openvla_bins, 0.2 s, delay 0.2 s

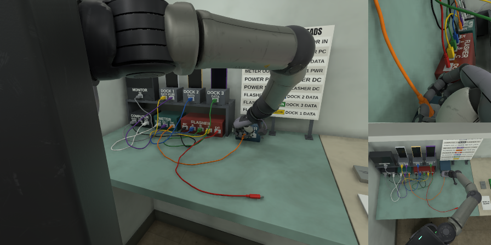R 235 60 826, 26 72 64, -85 -13 50, 2, tips 14 26 91, 16 45 92, 5 37 55, -8 35 49. Base. Camera 362, -5 -94 -33

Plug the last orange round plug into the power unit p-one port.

117 124 110 127 117 124 2 128 129 128 128 127 127 128 129 127 128 128 127 128 128 128
